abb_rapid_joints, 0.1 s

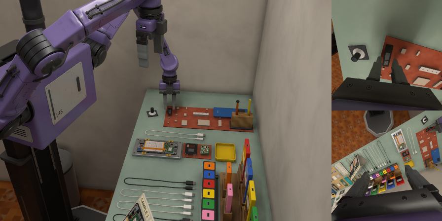R joints 143 -2 76 58 93 134 -168, 419 60 493, 0 0 -100, 0 100 0, 94. L joints 164 45 -40 122 -26 -26 -84, 316 462 40, 7 -15 -99, 92 38 1, 28. Torso joints 749. Base. Camera 837 -819 955, -32 76 -56, 92 39 0
T_ROB_R: MoveAbsJ [142.7,-1.9,75.8,58.5,93.4,133.7,-168.4], vmax, fine, tool0;
T_ROB_R: g_MoveTo 94.0;
T_ROB_L: MoveAbsJ [164.1,45.2,-39.6,121.6,-25.5,-26.4,-84.0], vmax, fine, tool0;
T_ROB_L: g_MoveTo 28.0;
Set_torso [749.1];
Set_base [0.0,0.0,0.0];

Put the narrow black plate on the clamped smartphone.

T_ROB_L: MoveAbsJ [163.1,45.7,-39.1,121.2,-26.0,-25.8,-84.0], vmax, fine, tool0;
